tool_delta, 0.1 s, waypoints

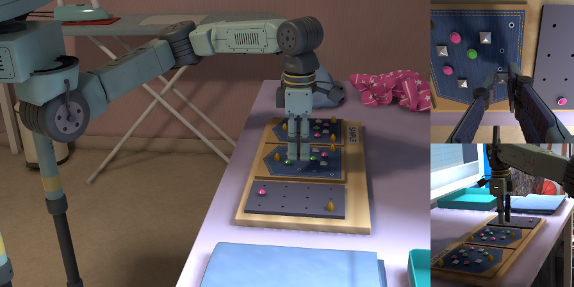R 153 481 1034, 0 100 -1, -21 -1 -98, 15. Camera 556, -2 40 91, 100 6 0

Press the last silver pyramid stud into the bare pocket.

R500497502501499499485
